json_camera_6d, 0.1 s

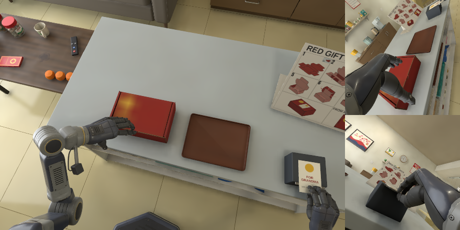R 486 263 813, 18 -63 75, 4 -76 -65, 0, tips 15 37 123, 21 52 125, 4 52 125, -13 50 122, -27 50 110. L -190 85 823, 22 29 93, -86 51 5, 96, tips 15 12 123, 21 -106 124, 4 -106 125, -12 -107 122, -28 -104 102. Base. Camera 952, -4 -39 -92
{"right": {"position": [0.486, 0.263, 0.813], "rotation": [-0.983, -0.145, 0.113, 0.038, -0.762, -0.646], "gripper": 0.000, "thumb": [0.015, 0.037, 0.123], "index": [0.021, 0.052, 0.125], "middle": [0.004, 0.052, 0.125], "ring": [-0.013, 0.050, 0.122], "little": [-0.027, 0.050, 0.110]}, "left": {"position": [-0.190, 0.085, 0.823], "rotation": [0.459, 0.810, -0.364, -0.860, 0.508, 0.047], "gripper": 0.096, "thumb": [0.015, 0.012, 0.123], "index": [0.021, -0.106, 0.124], "middle": [0.004, -0.106, 0.125], "ring": [-0.012, -0.107, 0.122], "little": [-0.028, -0.104, 0.102]}, "base": [0.000, 0.000, 0.000]}

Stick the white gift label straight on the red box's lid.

{"right": {"position": [0.485, 0.262, 0.812], "rotation": [-0.983, -0.146, 0.111, 0.040, -0.763, -0.645], "gripper": 0.000, "thumb": [0.016, 0.048, 0.120], "index": [0.020, 0.047, 0.123], "middle": [0.004, 0.048, 0.124], "ring": [-0.013, 0.047, 0.121], "little": [-0.027, 0.049, 0.110]}, "left": {"position": [-0.190, 0.085, 0.823], "rotation": [0.459, 0.811, -0.364, -0.860, 0.508, 0.047], "gripper": 0.096, "thumb": [0.015, 0.012, 0.124], "index": [0.022, -0.106, 0.124], "middle": [0.004, -0.105, 0.125], "ring": [-0.012, -0.106, 0.122], "little": [-0.028, -0.104, 0.102]}, "base": [0.000, 0.000, 0.000]}
